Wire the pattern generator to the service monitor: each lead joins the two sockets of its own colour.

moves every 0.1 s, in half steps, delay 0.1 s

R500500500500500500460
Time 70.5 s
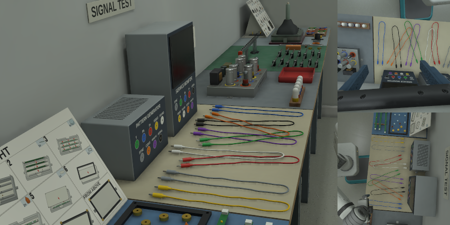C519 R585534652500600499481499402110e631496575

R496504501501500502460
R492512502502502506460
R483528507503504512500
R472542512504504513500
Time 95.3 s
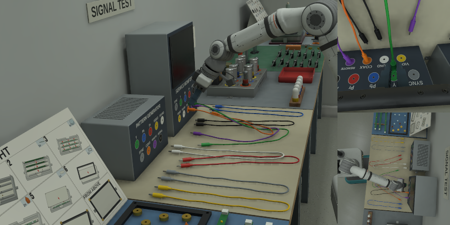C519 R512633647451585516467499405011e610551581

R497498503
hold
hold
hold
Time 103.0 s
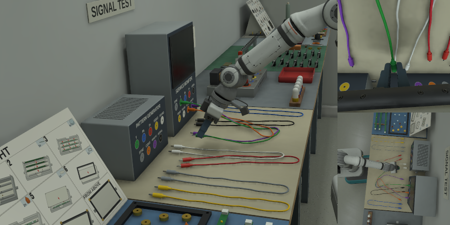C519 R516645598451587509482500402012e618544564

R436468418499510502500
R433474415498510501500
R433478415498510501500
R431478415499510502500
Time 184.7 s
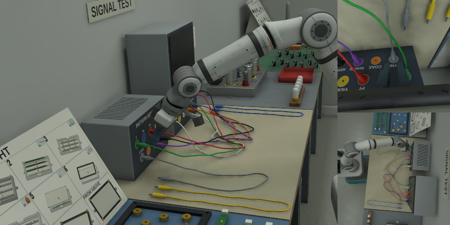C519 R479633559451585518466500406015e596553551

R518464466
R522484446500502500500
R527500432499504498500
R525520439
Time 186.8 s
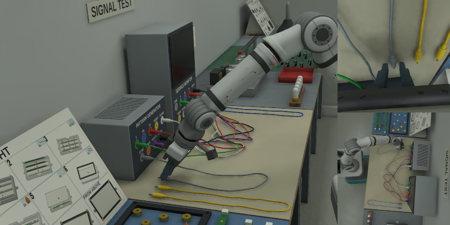C519 R488656546454587520459500409023e593555545

hold
hold
hold
R500500500500500500477
R500500500
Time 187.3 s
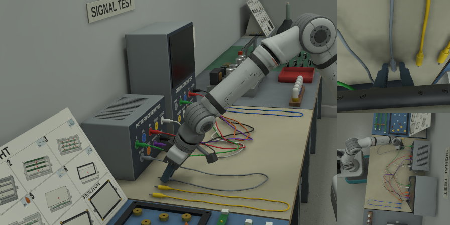C519 R488657546454587520459500409023e592555545

hold
hold
hold
hold
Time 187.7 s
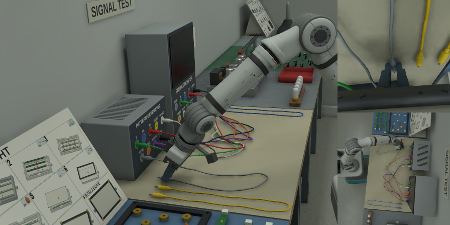C519 R488657546454587520459500409011e592555545

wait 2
R500490500
R500476500
R499454496
R498436492
R496418487
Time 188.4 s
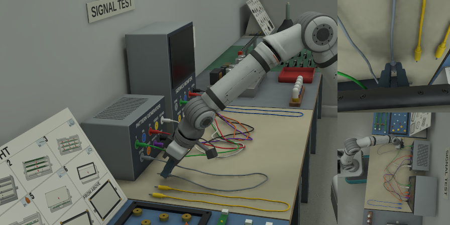C519 R488652546454587520459500409011e594554545

R495408483500498500500
R497414490
R499430504
R505450526501498502500
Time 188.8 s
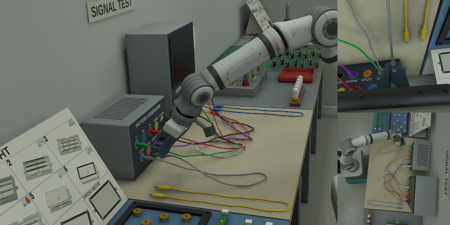C519 R487635543454587520460500408011e600551545

R511466547
R518480572500498500500
R521490592500498500500
R524498603
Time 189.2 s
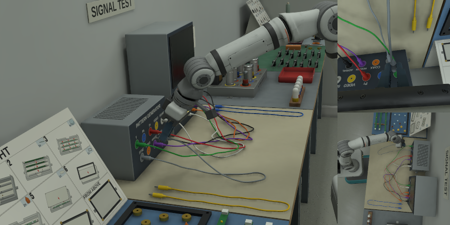C519 R489626552453586519461500408011e605548549

R527498605502498499500
R527500605502498499500
R527500607
R527500607500498500500
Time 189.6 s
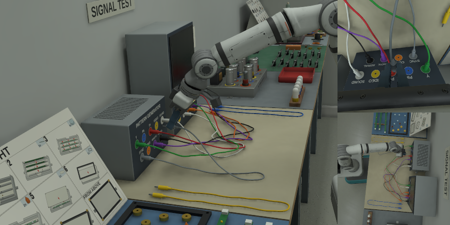C519 R494626574453586519463500407011e610546555

R525500605
R525500605502498501500
R525502607
R527506607
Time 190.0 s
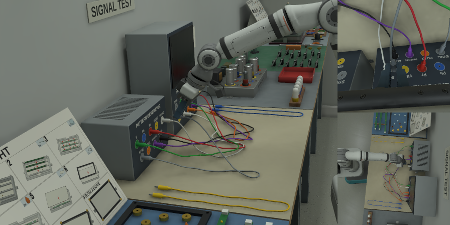C519 R500626596452586518464500407011e613546562

R527510605500500500500
R526516601
R523520599
R518520586
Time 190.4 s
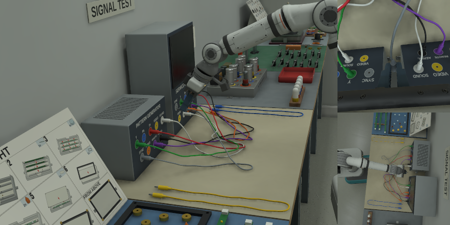C519 R505628619452586518465500406011e612547569

R511516570
R500512546
R493508527
hold
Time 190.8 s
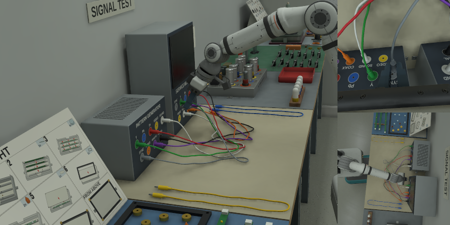C519 R507632634452586518465500406011e609549576

R499500502
hold
hold
R494500502
R490500503
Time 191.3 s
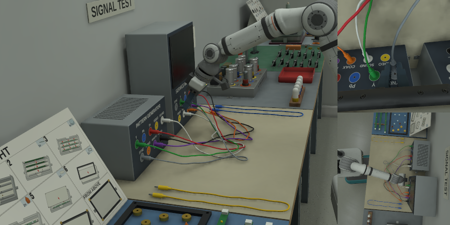C519 R507633635452586518465500406011e608550576

R488500503
R488498503
R485498504
R483500507
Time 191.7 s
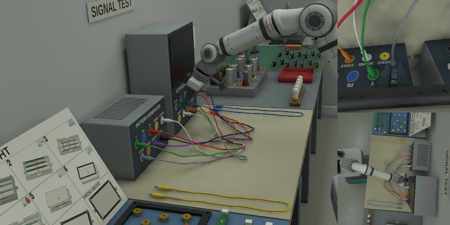C519 R504633636452586518465500406011e606551577

R481500505
R481500505
R479500506
R477500508
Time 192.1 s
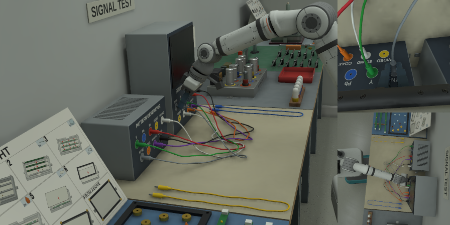C519 R502633637453587518464500407011e604552579

R481500505501498504500
R485500504
R492500502
R499500498
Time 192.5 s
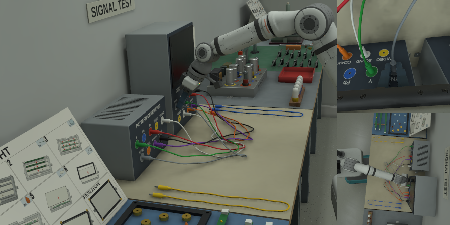C519 R501633637454587517465500406011e603553579

R501500498
hold
hold
R501500498500500500512
hold
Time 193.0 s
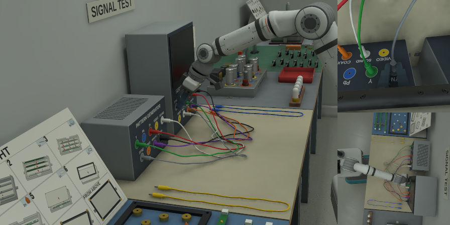C519 R501633637452586518465500406011e604552579

hold
R500498500
hold
hold
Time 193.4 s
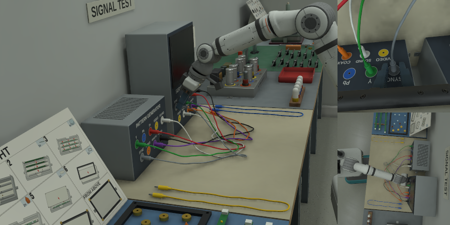C519 R501633637452586518465500406023e604552579

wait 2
R506492498
R512482499500502500500
R525474508500504500500
R535472521500506500500
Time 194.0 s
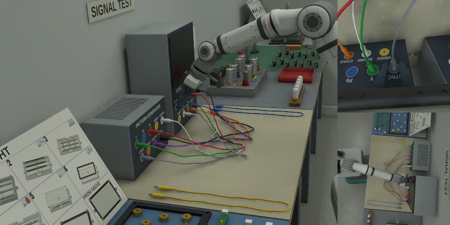C519 R503630637452586518464500407023e605552578

R547478543500510500500
R557486563500516500500
R563496576499518498500
R564498582499520498500
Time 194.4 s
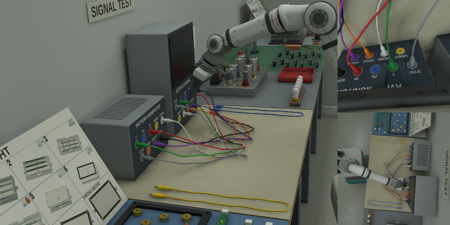C519 R513626647454586522456500410023e611550578

R565500584500522500500
R565500584500522500500
R565498584500520500500
R562500582499520498500
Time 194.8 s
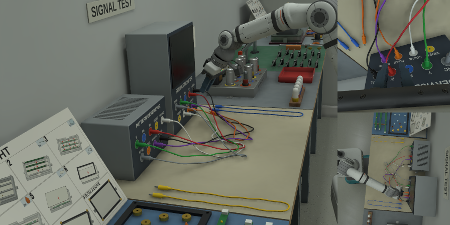C519 R527626665458586529443499418023e614550583

R558506575499518498500
R549514565499516498500
R536524548502512499500
R521540530502508499500
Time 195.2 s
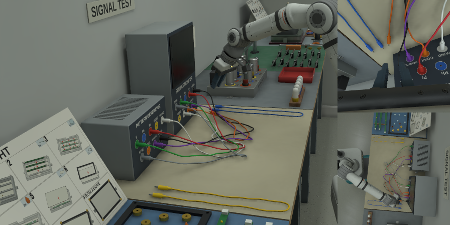C519 R539628680463587533433499426023e616552589

R504560515
R490572509500502500500
R481574507
R477564506
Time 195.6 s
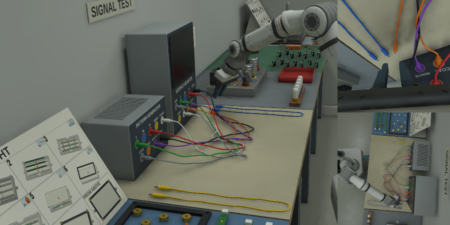C519 R539641683464587534431500427023e613554594

R481546505
R487528506
R495510504
R498504501
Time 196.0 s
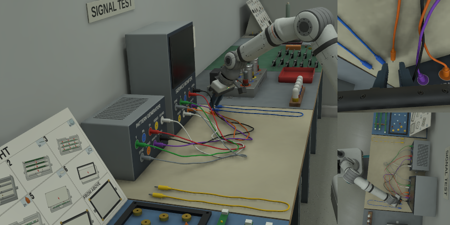C519 R535650685464587534431500427023e609558598

hold
hold
R500504500
R500512500
R500524500
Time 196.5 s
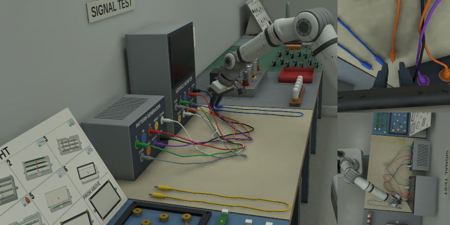C519 R535651685464587534431500427023e609559598

R502532499
R502528499
R502520499
hold
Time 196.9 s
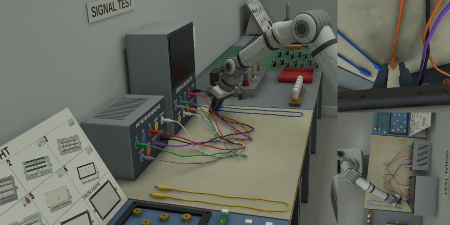C519 R535656684464587534431500427023e607560600

hold
hold
R500500500500500500477
hold
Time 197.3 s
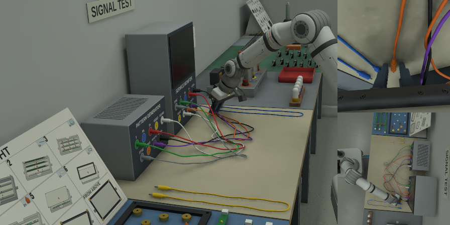C519 R535657684464587534431500427023e607561600

hold
hold
hold
hold
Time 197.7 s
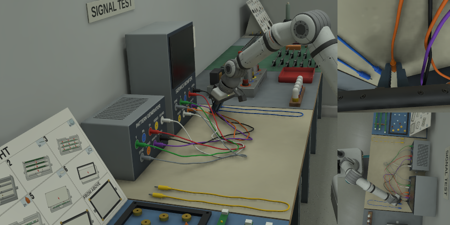C519 R535657684464587534431500427011e607561600

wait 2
R500488500
R502474499
R507452494
R513436488
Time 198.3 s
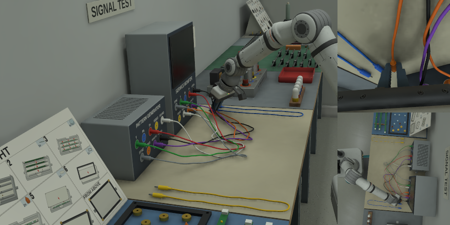C519 R535655684464587534431500427011e608560600

R523416477
R531408469
R532410460500498500500
R525422456500496500500
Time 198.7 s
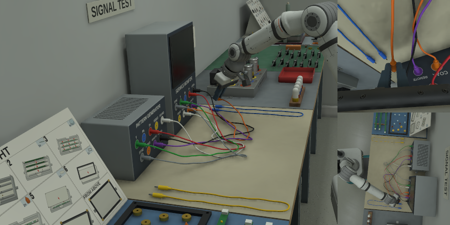C519 R540639680463586535431500428011e614553591

R508442448499494498500
R489460439499494498500
R469480424500492500500
R455494411498492501500
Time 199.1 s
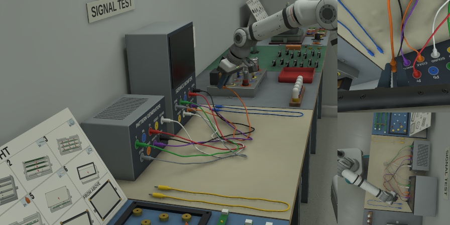C519 R542626669463587534434500425011e621547581

R447500407498490501500
R445502405500488500500
R444502403500488500500
R444502403501488502500
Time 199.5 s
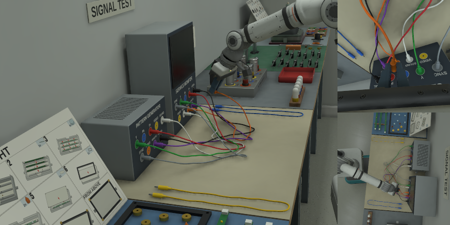C519 R532625650460587531439500421011e621545573

R444502403499488502500
R444500403498488501500
R444502403498490501500
R444502403500488500500
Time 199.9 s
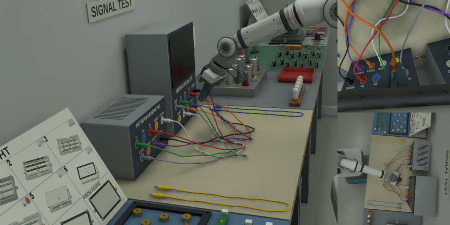C519 R520625629458586527446500416011e620544568

R444502403500488500500
R445500405500488500500
R445500405498488501500
R444500403498488501500
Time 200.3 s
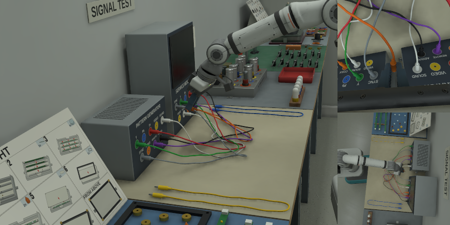C519 R508626609456586524453501412011e617545563

R444502403498488501500
R444502403501488502500
R445502405501490502500
R448504409500492500500
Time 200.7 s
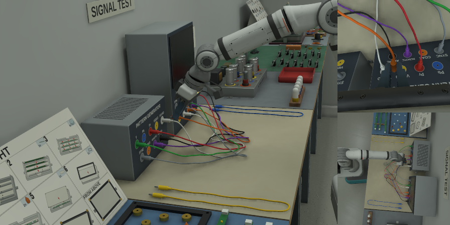C519 R496626589454586520461500408011e611546559

R456514425498492501500
R468524443
R478540467501496502500
R487556485500496500500
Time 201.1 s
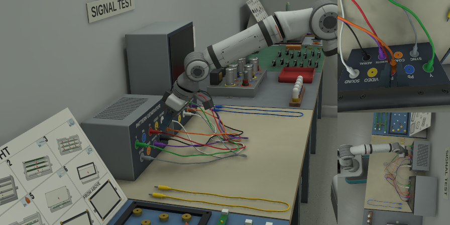C519 R487629572452586517465500406011e603549556

R490566501
R489568505
R487554506
R491532505
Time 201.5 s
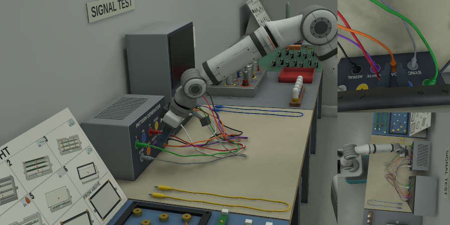C519 R484642571452586517467500406011e597552556

R497512503
R500504500
hold
hold
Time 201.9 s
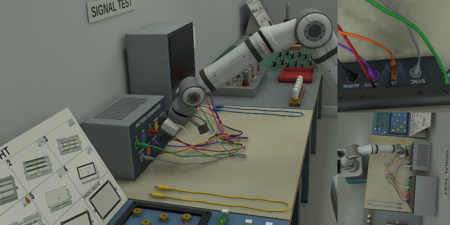C519 R483647571452586517467500406011e594554556

R496498501
R490498503
R487500504
R487500504
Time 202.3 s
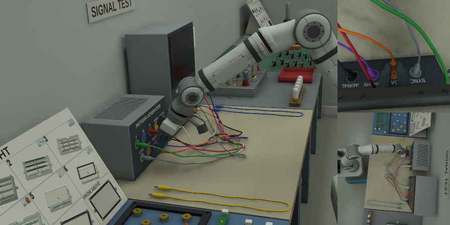C519 R482647572452586517467500406011e594554556

R487500506
R483500507
R481498505
R479498506
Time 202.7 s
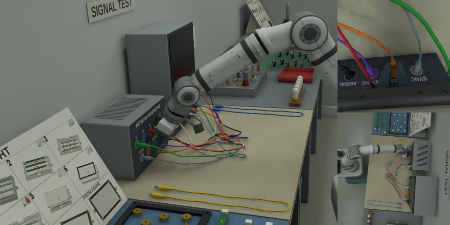C519 R479647573453587517467500406011e591556557

R479498506
R475500507
hold
hold
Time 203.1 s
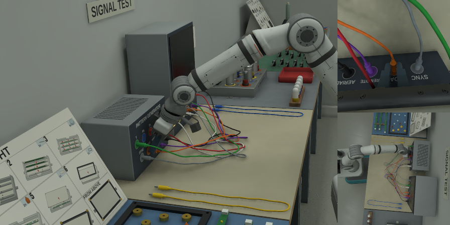C519 R478647573454587516467500406011e589557557

R492498502
R499500498
R501500498
hold
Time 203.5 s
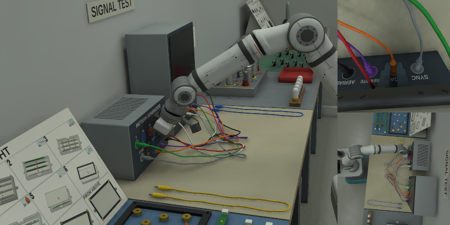C519 R478647573453587517467500406011e590557557

hold
R501498498501498502510
R501498498500498500505
hold
R500500500500500500500
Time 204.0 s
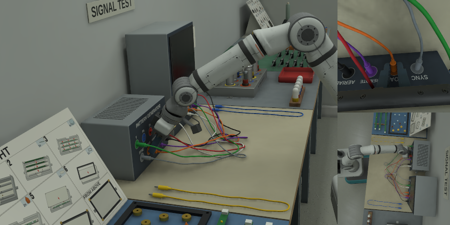C519 R478646573452586517467500405018e590556557

hold
hold
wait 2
R506490498
R512476492500500500507
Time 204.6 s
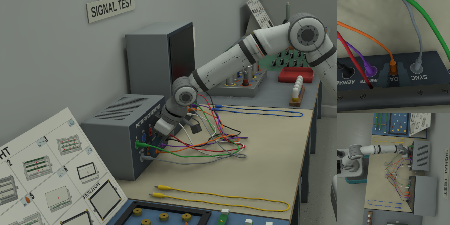C519 R478647573452586517467500405016e590556557

R517454481
R520438466
R517430450
R514430432
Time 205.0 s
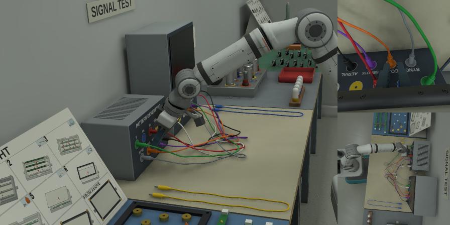C519 R481638569452586517468500405016e596553555

R511448414
R512470401
R511500404
R510524414
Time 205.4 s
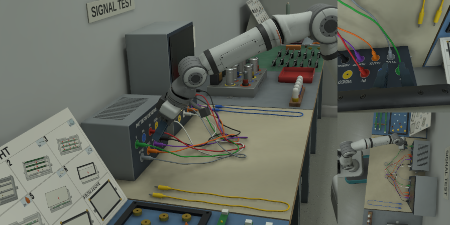C519 R484627552452586517467500405023e601550549

R508556431
R506578446
R504584462498500499500
R505576472
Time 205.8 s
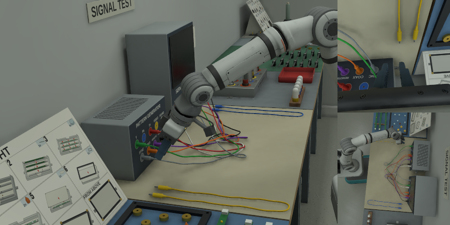C519 R486637537452586517467501405023e599552543

R503556481
R503536487
R501516496
hold
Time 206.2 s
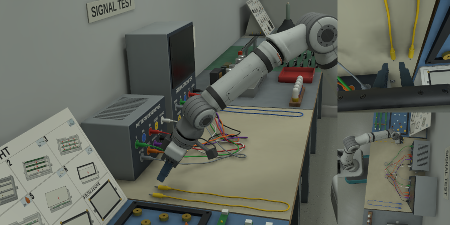C519 R486650532453587516467500406023e594555541

hold
hold
R501506502
R501512502
R501524502
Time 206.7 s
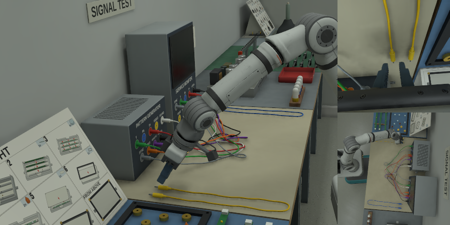C519 R486651532453587516467500406023e594555541

R501530502
R500526500
R502516499
R502508499
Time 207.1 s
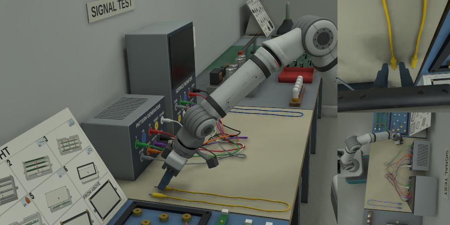C519 R486656532453587516467500406023e592556540

hold
hold
R500498500500500500477
hold
hold
